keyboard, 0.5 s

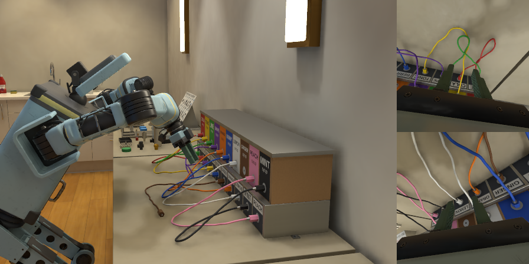R -21 388 1486, 49 86 -14, 29 0 96, 38. L -208 327 1916, 26 96 5, -21 0 98, 38. Base. Camera 557, 0 19 98, 100 1 0

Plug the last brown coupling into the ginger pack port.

R> a56 f24 s64 e21
